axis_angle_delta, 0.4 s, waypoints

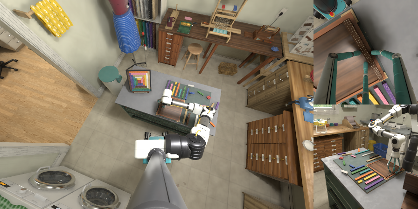R 472 -74 32, 5 11 -99, 98 19 7, 39, tips 0 -25 199, 23 13 200, -22 13 200. Base. Camera 33 -8 1165, 36 0 -93, -1 -100 0

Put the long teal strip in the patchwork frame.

position: -1.0 -2.3 2.5; rotation: -0.76 0.65 -0.05 0.3; gripper: 3.8; thumb: 0.0 0.0 0.0; index: -0.1 0.0 0.0; middle: 0.0 0.0 0.0
base: 0.0 0.0 0.0
